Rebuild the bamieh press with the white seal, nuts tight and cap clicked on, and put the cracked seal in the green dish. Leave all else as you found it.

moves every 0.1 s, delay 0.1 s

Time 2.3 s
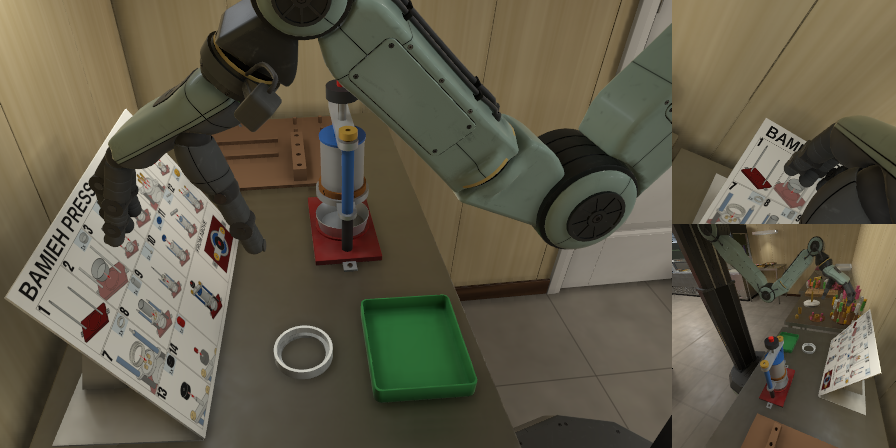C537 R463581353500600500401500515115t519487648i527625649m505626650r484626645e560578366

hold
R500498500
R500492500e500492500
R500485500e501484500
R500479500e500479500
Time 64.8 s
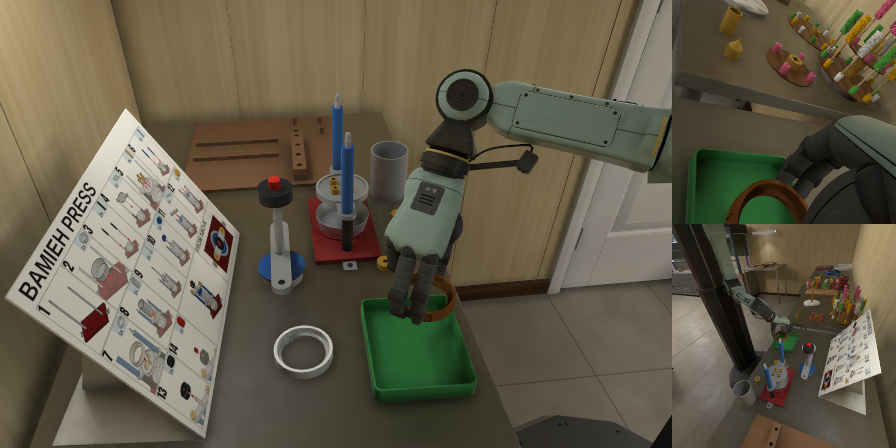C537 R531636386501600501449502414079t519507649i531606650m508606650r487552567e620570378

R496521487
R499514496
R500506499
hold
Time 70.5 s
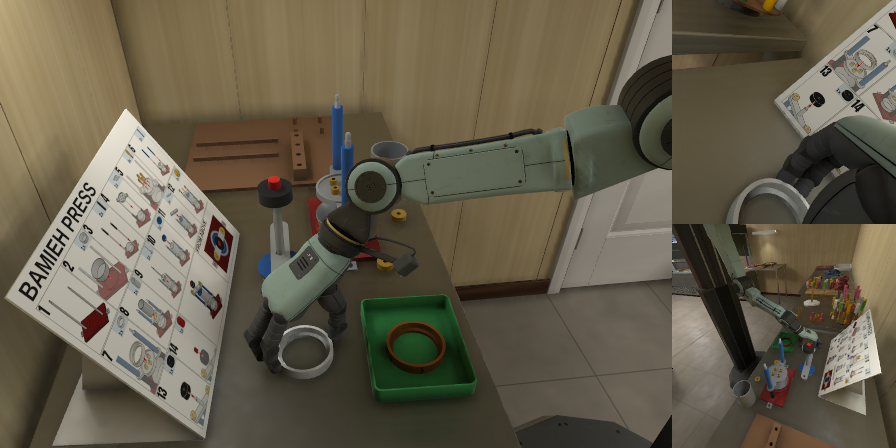C537 R488654379500600500411500455079t519508649i531606650m509606649r487548572e591565383

Rr500501497
R499494499
R500488500
R508481501t501515500r500501498
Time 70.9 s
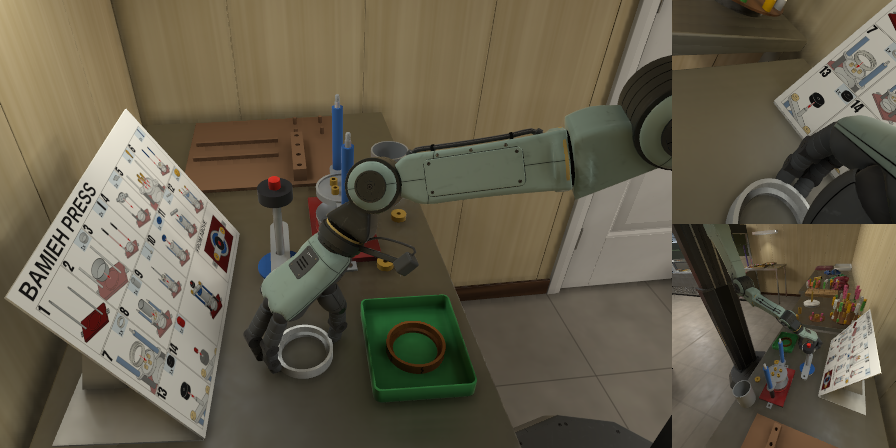C537 R488652379500600500411500455079t519508649i531606650m509606649r487550569e592565383

R519477502
R532478503500501500500
R543481507
R545485518499501500500
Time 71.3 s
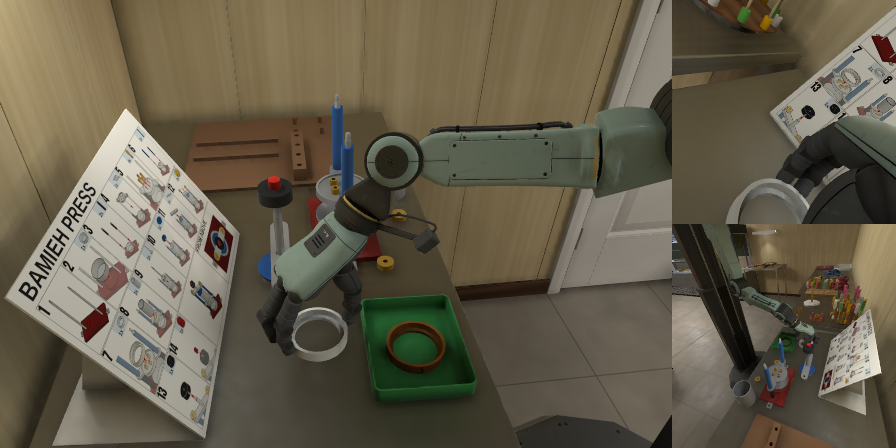C537 R496644380500600500410500456080t519508649i531606650m509606649r487551567e603568381

R541487529499501499500
R536489537500501499500
R533491542500502499500
R531492543
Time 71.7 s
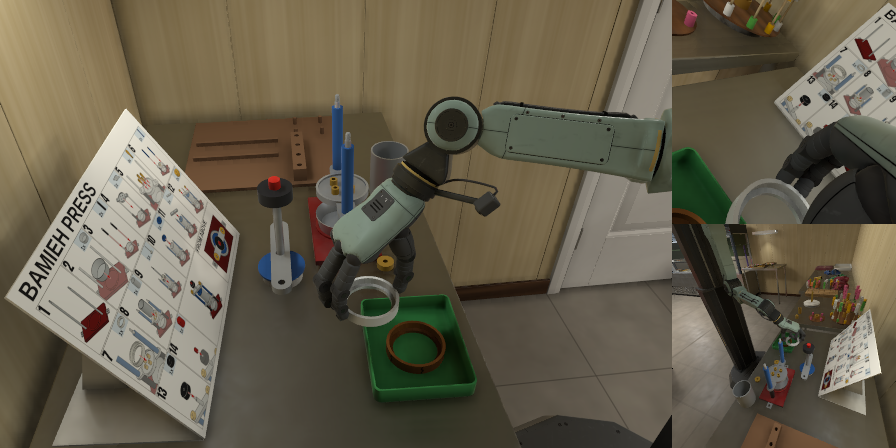C537 R516637394499600500409499458080t519508649i531606650m509606649r487551567e621570377

R529492544501501499500
R526492546501502499500
R522491548
R517490551501501499500
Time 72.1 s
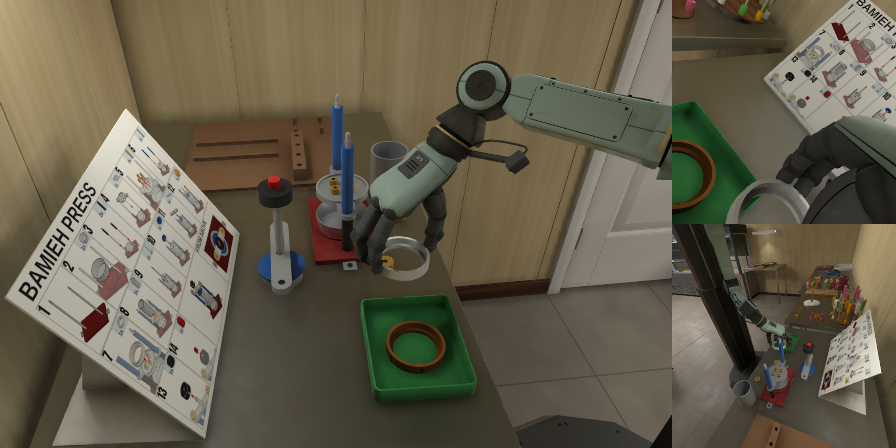C537 R528633413499600499408499460080t519508649i531606650m509606649r487551567e621570378

R512490552501502499500
R507490553
R501489553500502498500
R493488552
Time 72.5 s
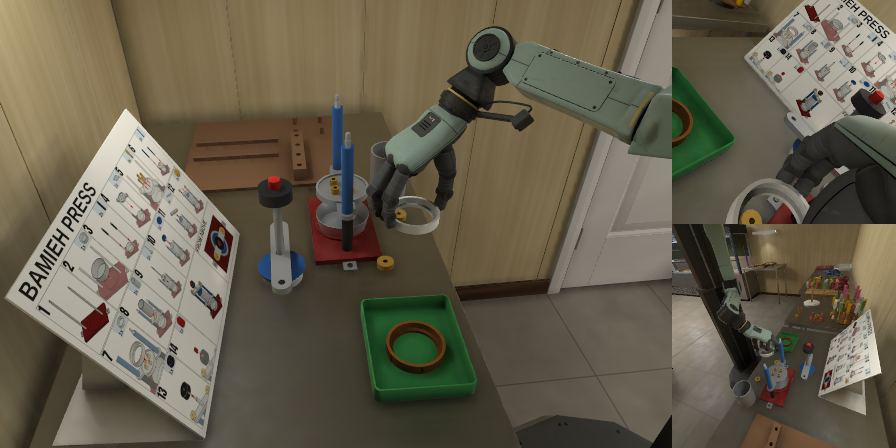C537 R533629436499600500408499462079t519508649i531606650m509606649r487551567e612569388

R486489550501501499500
R476491539501501500500
R467493525501501500500
R460496509501501500500
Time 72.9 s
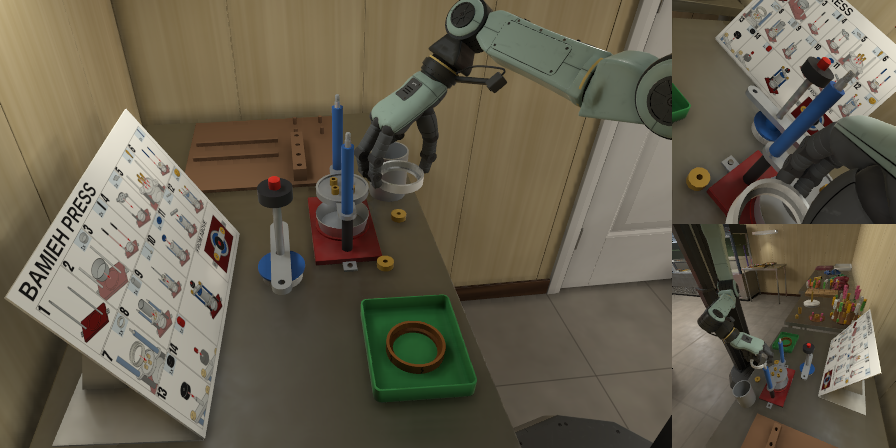C537 R526625454500600499407500464079t519508649i531606650m509606649r487551567e604565401

R457499498
R462501494501501500500
R471502495
R481505496
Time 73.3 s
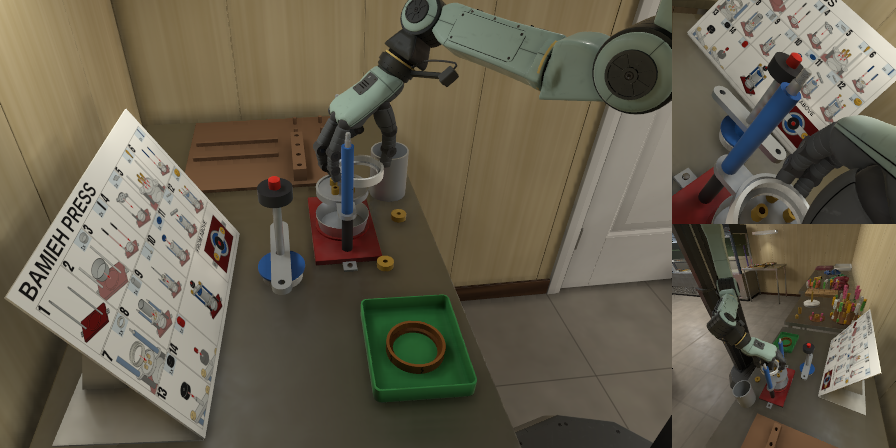C537 R507624455501600500406501465079t519508649i531606650m509606649r487551567e591560408

R489507498
R495506499
hold
hold
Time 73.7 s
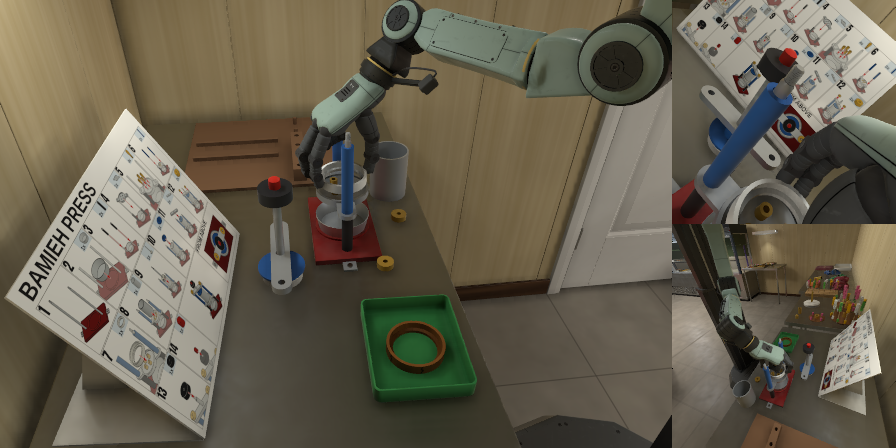C537 R503627455501600500406501465079t519508649i531606650m509606649r487551567e589559409

hold
R500502500t502521499i499489500m499490500r500501500
R500504500500501500500t502523498m499489499
R500506500500504500500t502524498i499487500m499488499
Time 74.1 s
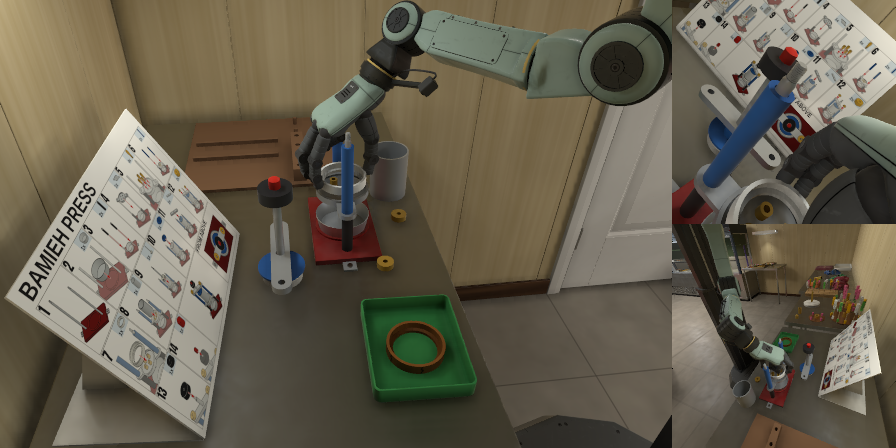C537 R503628455500600500406500466079t520508649i531606650m508606650r487552567e590559409

R500506499500507501500m500488499
R500505499500510501500
R501504499500513500500
R501503500500514500500
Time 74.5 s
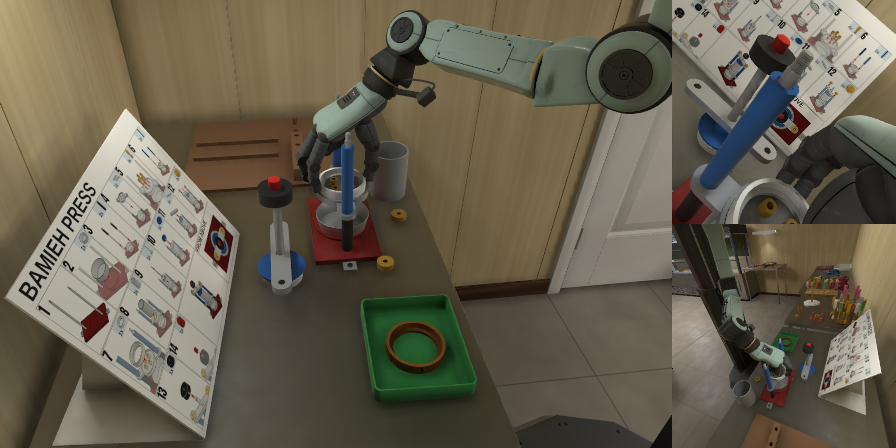C537 R503630454500600500403500477079t520508649i531606650m508606650r487552567e591561407

R500504499500514500500
R500504500500514500500
R500505500500514500500
R500505500500512500500
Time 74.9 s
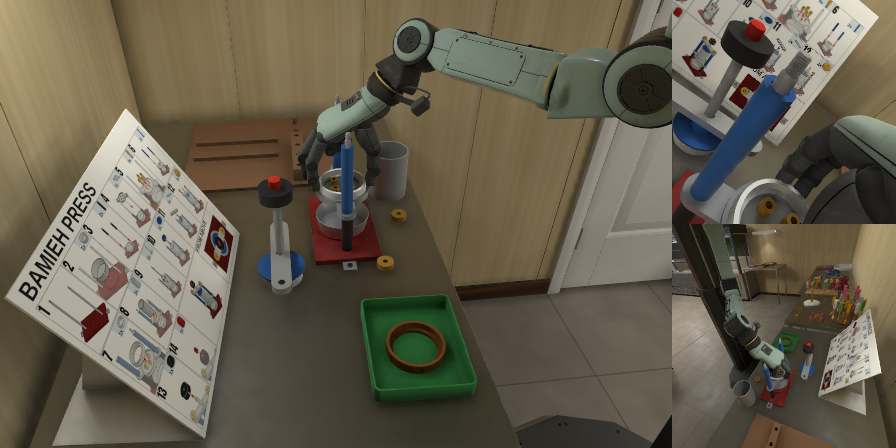C537 R503631454500600500400500501079t518508649i531605650m509606650r487552567e596564401

R501506500500509500500
hold
R500506500500502499500
Rt506525499
